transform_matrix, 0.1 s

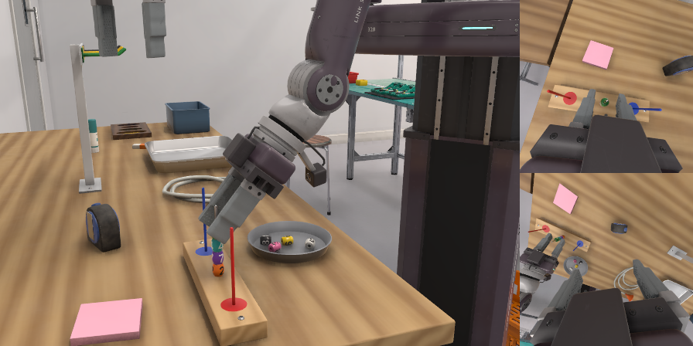R 452 -341 317, 0 0 -100, 0 -100 0, 94. L 496 -149 98, 51 -37 -77, -59 -81 0, 40. Camera 960 262 344, -78 -57 -28, -59 81 -1
right matrix: 1.000 0.000 -0.002 0.452 0.000 -1.000 0.002 -0.341 -0.002 -0.002 -1.000 0.317; gripper: 0.094
left matrix: 0.627 -0.586 0.514 0.496 -0.451 -0.811 -0.374 -0.149 0.635 0.003 -0.772 0.098; gripper: 0.040

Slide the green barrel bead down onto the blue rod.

right matrix: 1.000 0.000 -0.001 0.452 0.000 -1.000 0.001 -0.341 -0.001 -0.001 -1.000 0.317
left matrix: 0.627 -0.585 0.514 0.496 -0.451 -0.811 -0.374 -0.149 0.635 0.003 -0.772 0.098
